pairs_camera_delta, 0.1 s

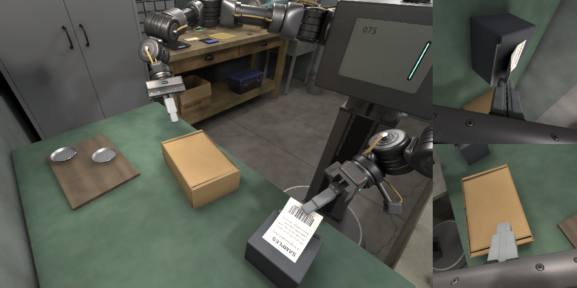R -129 -77 678, 29 96 -2, -90 27 -35, 0. L 200 141 483, -80 59 10, -40 -39 -83, 0. Base. Camera 1371, 0 -79 -61

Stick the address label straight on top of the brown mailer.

R: position x=+0 y=+0 z=+0 | L: position x=-1 y=-29 z=-22 rotation rx=+0.0 ry=+0.1 rz=+0.0 grip=+1 | base forward=+0 left=+0 turn_left=+0.0
